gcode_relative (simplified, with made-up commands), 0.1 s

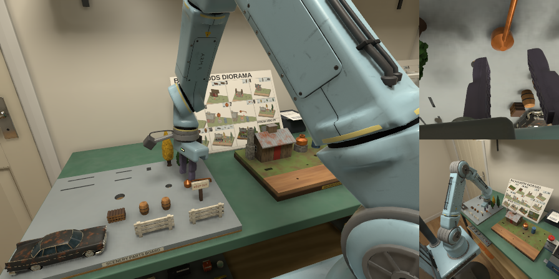R 488 166 62, -5 13 -99, -94 -35 1, 33. Base. Camera -37 244 370, 88 -26 -39, -29 -96 -3

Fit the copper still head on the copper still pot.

G91 G1 X0.1 Y-0.3 Z-0.5
